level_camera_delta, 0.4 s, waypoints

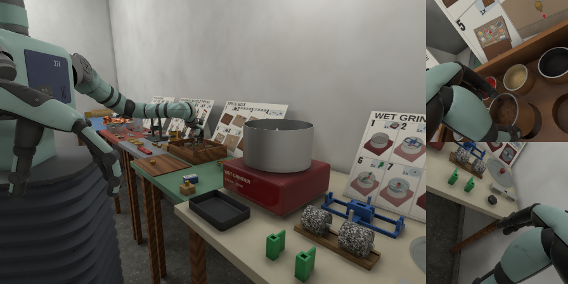R -159 103 228, 0 100 0, 99 0 10, 81, tips 13 -10 103, 18 89 104, 3 90 105. L -76 290 1147, -1 100 0, -41 0 -91, 25, tips 13 -13 105, 13 -64 105, 5 -38 53. Base. Camera 364, -1 24 97, 100 2 0

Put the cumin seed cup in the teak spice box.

R500500499 L502500498500501500484t501480496i502519495m500501501 B500500499
